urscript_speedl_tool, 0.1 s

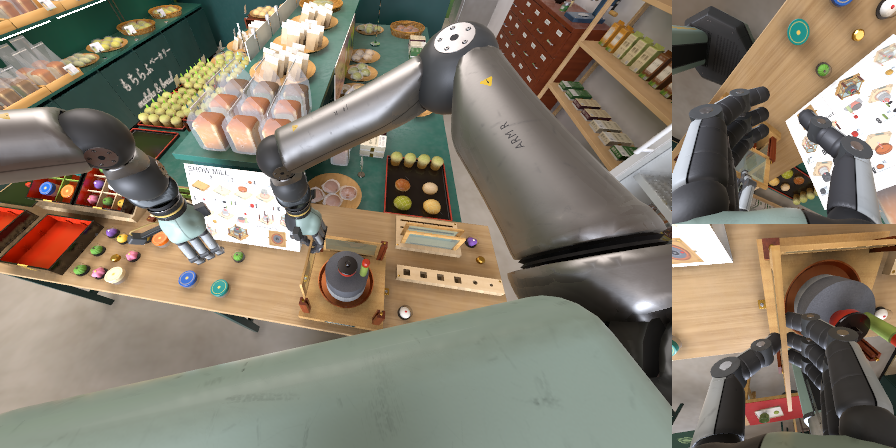R -70 569 312, 11 99 -4, 98 -11 -14, 0, tips 0 -10 144, 23 8 146, 0 8 146, -23 8 146. L -320 498 265, 1 100 -1, -52 1 86, 31, tips 0 25 145, 23 -24 146, 0 -24 146, -23 -23 146. Base. Camera 805, 0 83 55, 100 0 0

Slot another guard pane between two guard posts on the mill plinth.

speedl(in_tool([-0.010, -0.007, 0.020, 0.00, 0.03, 0.12]), a=5) # right
rq_move(255) # right
set_thumb([0.000, 0.000, 0.000]) # right
set_index([0.000, 0.000, 0.000]) # right
set_middle([0.000, 0.000, 0.000]) # right
set_ring([0.000, 0.000, 0.000]) # right
speedl(in_tool([0.000, 0.000, 0.000, 0.00, 0.00, 0.00]), a=5) # left
rq_move(191) # left
set_thumb([0.000, 0.000, 0.000]) # left
set_index([0.000, 0.000, 0.000]) # left
set_middle([0.000, 0.000, 0.000]) # left
set_ring([0.000, 0.000, 0.000]) # left
set_base([0.000, 0.000, 0.00])
